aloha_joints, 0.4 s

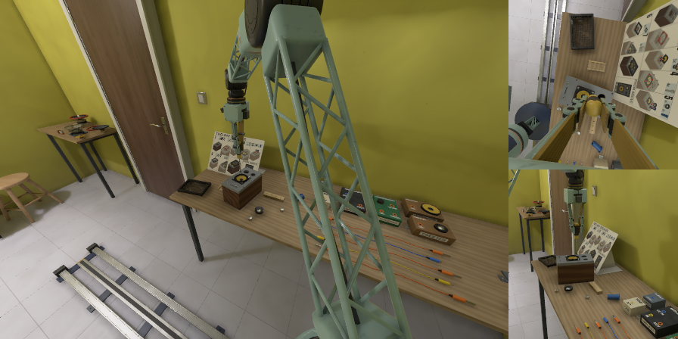R joints 6 35 79 0 66 -48, 884 -93 316, 0 0 -100, 67 -74 0, 30. Torso joints 31. Base. Head -24 32. Camera 62 174 722, 77 -34 -54, -40 -92 0
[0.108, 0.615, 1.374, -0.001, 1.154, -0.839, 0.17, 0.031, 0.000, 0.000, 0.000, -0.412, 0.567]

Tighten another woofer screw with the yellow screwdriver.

[0.106, 0.611, 1.380, -0.001, 1.152, -1.488, 0.13, 0.031, 0.000, 0.000, 0.000, -0.412, 0.567]
